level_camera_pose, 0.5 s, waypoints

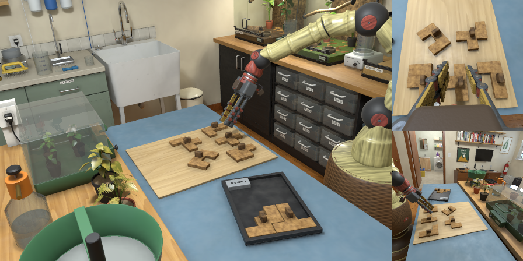R 88 630 1356, -52 82 -24, -42 0 91, 40. Base. Camera 1524, -3 44 90, 100 6 0
R522657589448582476458500591040 B500500500

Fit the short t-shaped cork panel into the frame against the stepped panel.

R526663594448582474453498588040
